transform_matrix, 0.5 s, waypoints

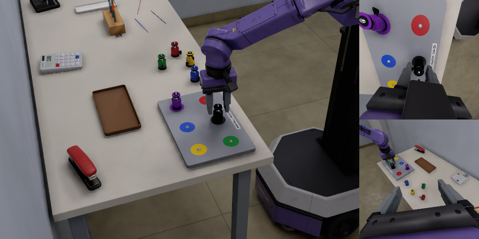R 510 -160 310, 58 59 -55, 78 -59 19, 94. L 581 267 60, 0 0 -100, -99 15 0, 38. Camera 982 1301 946, -20 -74 -64, -95 30 -5
right matrix: 0.211 0.785 0.583 0.510 0.548 -0.588 0.594 -0.160 0.809 0.194 -0.554 0.310; gripper: 0.094
left matrix: -0.149 -0.989 0.001 0.581 -0.989 0.149 -0.004 0.267 0.004 -0.002 -1.000 0.060; gripper: 0.038

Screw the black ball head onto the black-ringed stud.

right matrix: 0.210 0.785 0.583 0.510 0.548 -0.588 0.595 -0.160 0.809 0.194 -0.554 0.310
left matrix: 0.902 -0.432 0.004 0.580 -0.432 -0.902 0.000 0.267 0.004 -0.002 -1.000 0.060
